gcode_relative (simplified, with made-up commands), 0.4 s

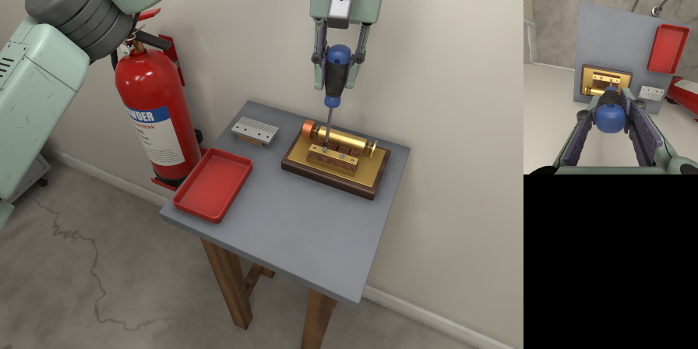R 563 -463 232, 0 0 -100, 23 97 0, 31. Base. Camera 116 -397 547, 62 8 -78, 7 -100 -5

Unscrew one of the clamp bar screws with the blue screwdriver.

G91 G1 X-1.7 Y0.1 Z-4.9 A-0.1 B0.0 C-26.4 S21.5
